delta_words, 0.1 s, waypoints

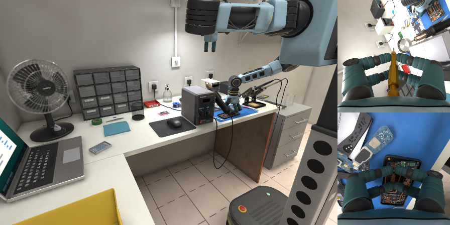R 411 464 1069, 0 100 0, 63 0 -78, 0, tips 19 -8 109, 19 9 109, -19 6 108, -19 -6 108. L 221 44 1001, 13 72 68, -13 70 -71, 4, tips 19 10 109, 19 -11 109, -19 -5 108, -19 6 107. Base. Camera 1214, -1 39 92, 100 2 0

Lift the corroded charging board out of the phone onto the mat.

R down 1 away 1 tipaway 0 close 1t500502498i500494495m500497497r500503498 L right 1 tipaway 0 close 4t500496498i500508493m500506496r500495497 B500500500
